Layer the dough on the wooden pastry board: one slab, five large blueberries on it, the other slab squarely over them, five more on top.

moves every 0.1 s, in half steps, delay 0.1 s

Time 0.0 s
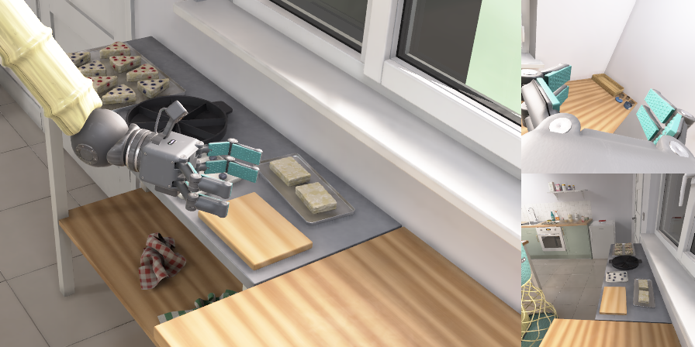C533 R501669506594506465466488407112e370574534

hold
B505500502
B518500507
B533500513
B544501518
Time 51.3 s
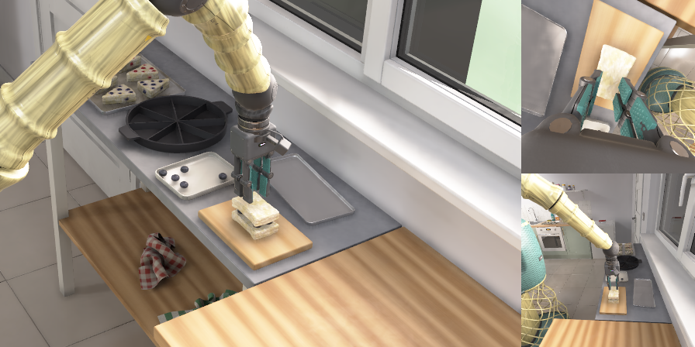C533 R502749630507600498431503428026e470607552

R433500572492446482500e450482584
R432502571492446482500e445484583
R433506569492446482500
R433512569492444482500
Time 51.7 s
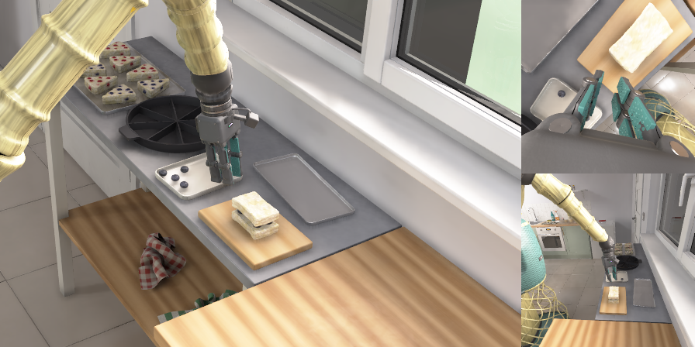C533 R487750645522597497466505406026e458604570

R433532569493446483500
R436548566492450485500
R451550552495460488500
R465544536497472492500
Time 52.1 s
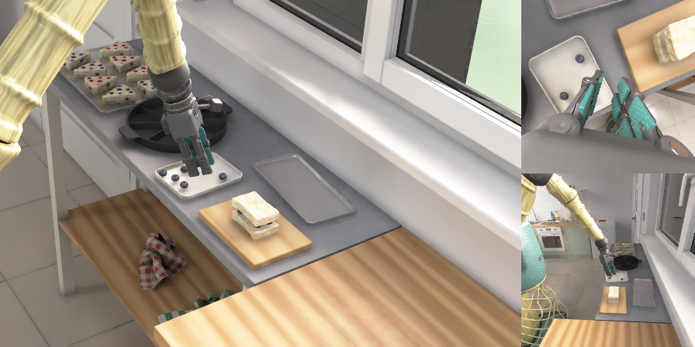C533 R475757658533594501500501400026e445606591

R483528517498486496500
R496514504e498508511
Re506502500
hold
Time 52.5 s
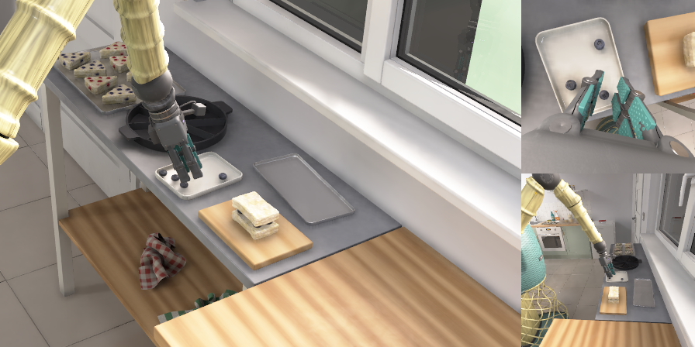C533 R472763662535593503510499400026e442608597

hold
hold
R500506500
R500514500
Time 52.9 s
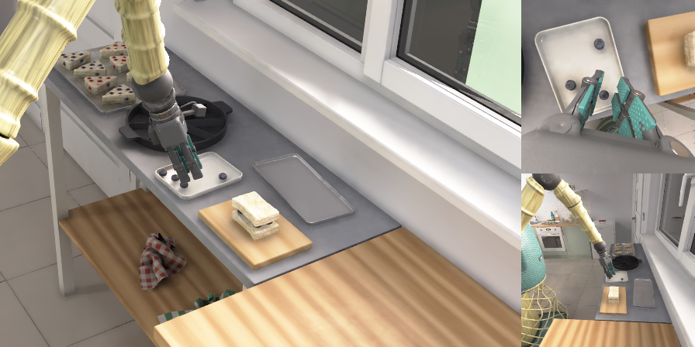C533 R472763662535593503510500400026e442608597

R500522500
R500522500
R500516500
R500508500500498500493
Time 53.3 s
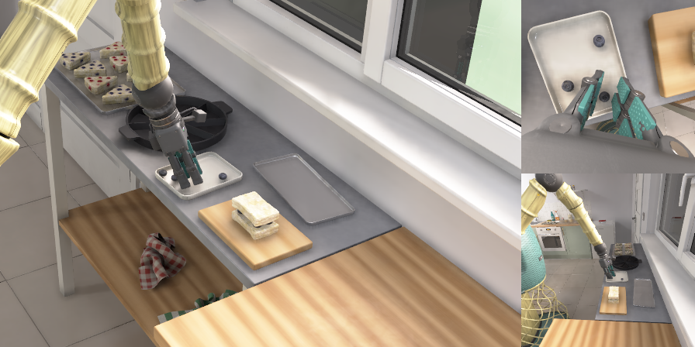C533 R472768662535593503509500400026e442611601

R499504499
hold
hold
hold
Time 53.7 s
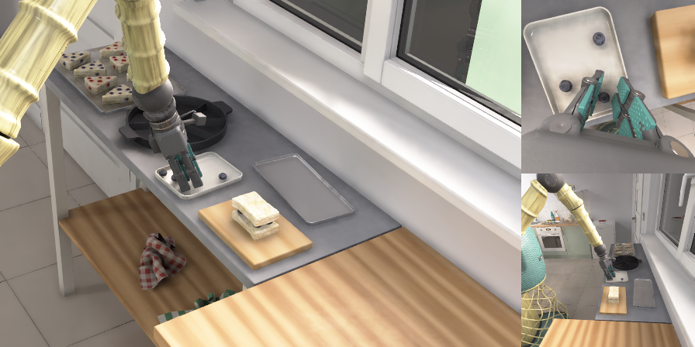C533 R472768661535594503510500401020e441611601

hold
R500496500
R501484499
R508466494
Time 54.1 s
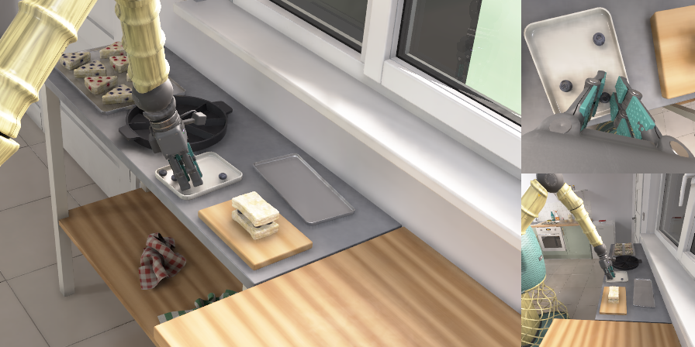C533 R472767661535594503510500401019e442610600

R531442471501492499500
R555424447501486499500e543454391
R572428428500482500500e560462369
R586448419499480501500e561476372
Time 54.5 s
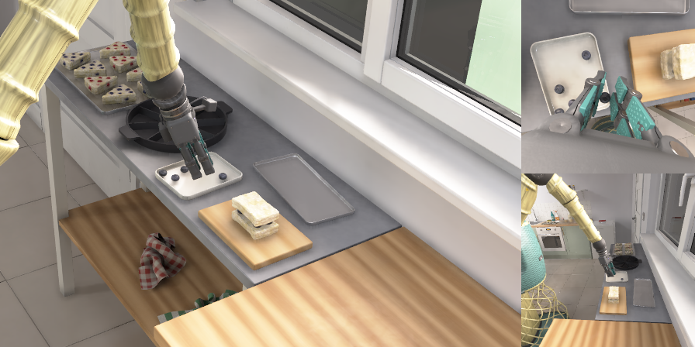C533 R483753651535593507519500402019e450602579

R587474417499478501500e558490383
R585490420500478500500e558502393
R583498419500478500500e556510398
R580500422500480500500e551514401
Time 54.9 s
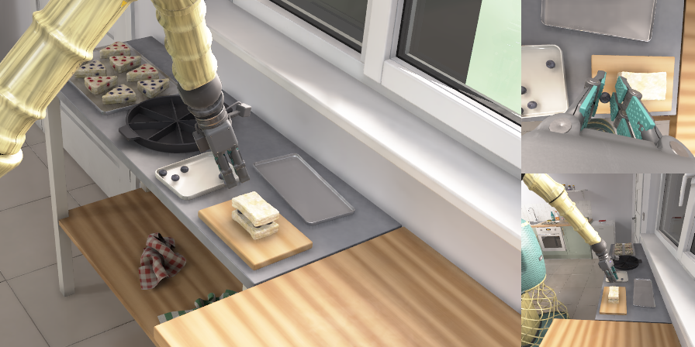C533 R504749631532594514538501407019e463602554

R562506440500486497500e537516428
R539510462500490497500e525514460
R516508485
R504506498
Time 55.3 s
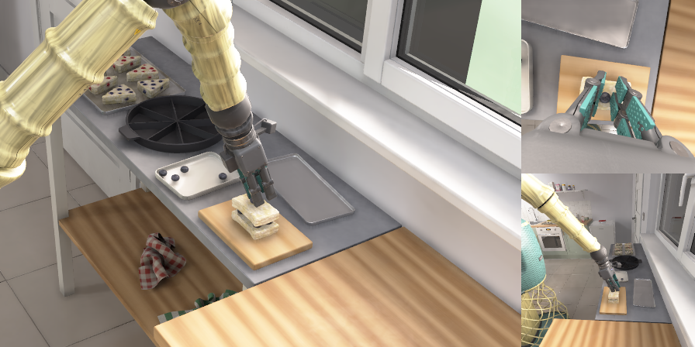C533 R512751624532593516544501410019e470605543

hold
hold
hold
R497498500500500500506
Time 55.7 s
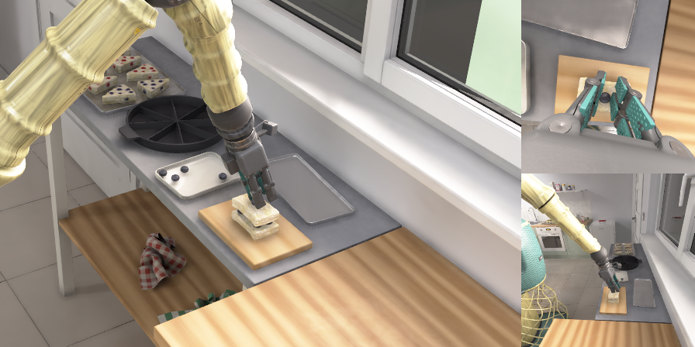C533 R512752623532593516543500410020e469605543

hold
hold
R500500500
R500498500
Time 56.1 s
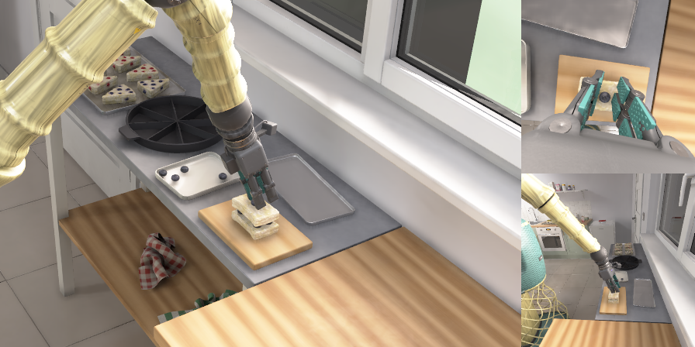C533 R512752623532593516544500410025e469605543

R499486501
R496474504
R480472520
R460478539
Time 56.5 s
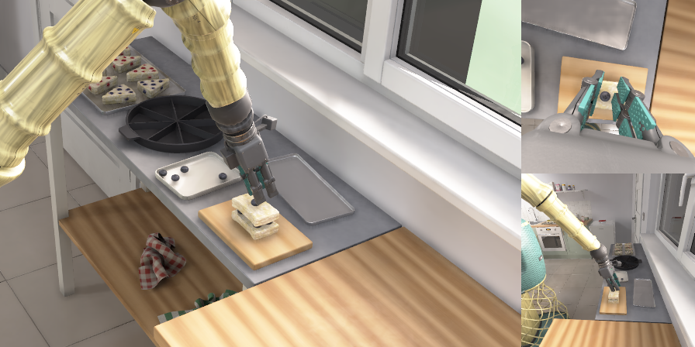C533 R510747625532593516544501410025e468603542

R440488562e472488553
R424496577e467490573
R420500581e461492583
R418502583e460494585
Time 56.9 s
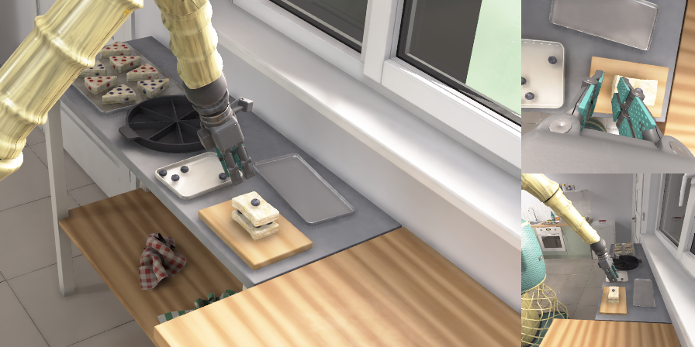C533 R495746640532593515543500410025e460600557

R416514583e460502590
R417530581e459510600
R420548581e457520609
R422558578e456530613
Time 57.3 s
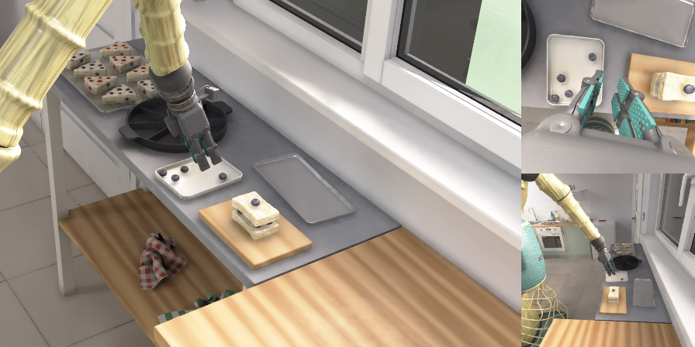C533 R477752659533593515543500410025e450602579

R436556563
R454546542500500500500
R477528523
R493514507
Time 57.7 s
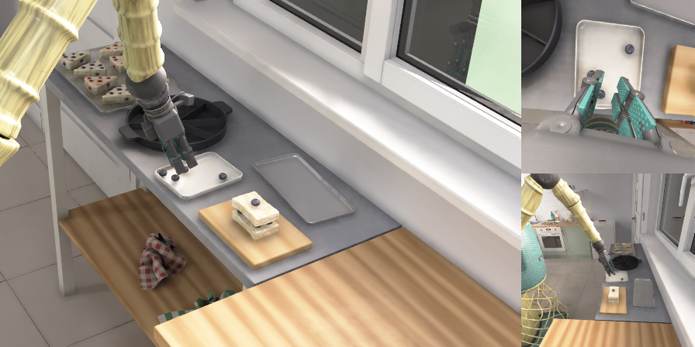C533 R467762669533593515543499410025e443608596

hold
hold
hold
hold
hold
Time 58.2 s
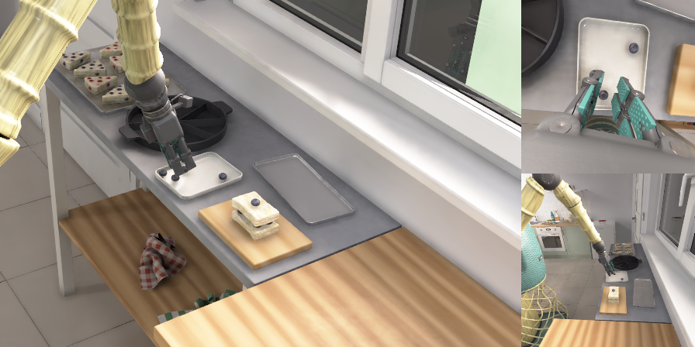C533 R467763669532593515543500410025e443608596

R500500497
hold
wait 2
R500506500
R499514499
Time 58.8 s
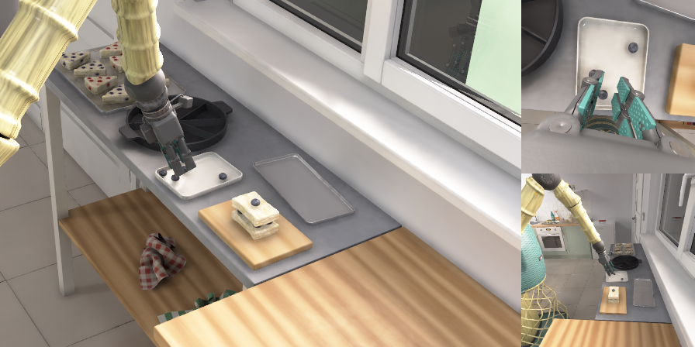C533 R467763669532593515543500410025e443608597

R499522499
R500524500
R500518500
R500510500500500500493
